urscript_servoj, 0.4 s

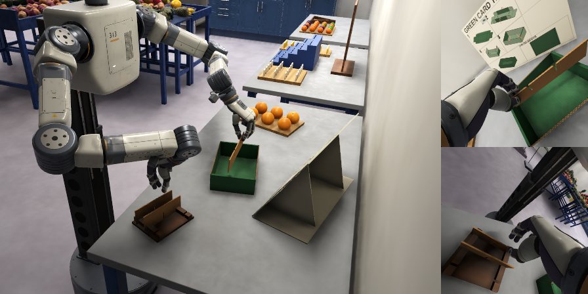R joints 46 49 -62 98 96 -102 -113, 389 -237 947, 0 0 -100, -93 36 0, 18, tips 15 30 124, 24 63 126, 6 63 126, -10 40 66, -21 39 60. L joints 56 40 -76 111 28 -77 71, 541 120 981, 0 0 -100, -100 2 0, 0, tips 15 -39 124, 23 -54 125, 6 -52 125, -10 -42 56, -22 -41 51. Torso joints 828. Base. Camera 862 -1040 1624, -29 82 -50, 94 35 4
servoj([0.8037, 0.8465, -1.0852, 1.7124, 1.6678, -1.7819, -1.9640]) # right
rq_move(208) # right
set_thumb([0.015, 0.030, 0.124]) # right
set_index([0.024, 0.063, 0.126]) # right
set_middle([0.006, 0.063, 0.126]) # right
set_ring([-0.010, 0.040, 0.066]) # right
set_little([-0.021, 0.039, 0.060]) # right
servoj([0.9790, 0.6900, -1.3302, 1.9397, 0.4925, -1.3504, 1.2370]) # left
rq_move(255) # left
set_thumb([0.015, -0.039, 0.124]) # left
set_index([0.023, -0.054, 0.125]) # left
set_middle([0.006, -0.052, 0.125]) # left
set_ring([-0.010, -0.042, 0.056]) # left
set_little([-0.022, -0.041, 0.051]) # left
set_torso([0.828])
set_base([0.000, 0.000, 0.0000])

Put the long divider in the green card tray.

rq_move(209) # right
set_thumb([0.015, 0.031, 0.124]) # right
set_index([0.024, 0.064, 0.125]) # right
servoj([0.9705, 0.7365, -1.3151, 1.9431, 0.5039, -1.3292, 1.2220]) # left
set_thumb([0.016, -0.051, 0.120]) # left
set_index([0.023, -0.050, 0.124]) # left
set_middle([0.005, -0.046, 0.122]) # left
set_ring([-0.010, -0.043, 0.056]) # left
set_little([-0.021, -0.041, 0.051]) # left
set_base([0.000, 0.000, -0.0001])
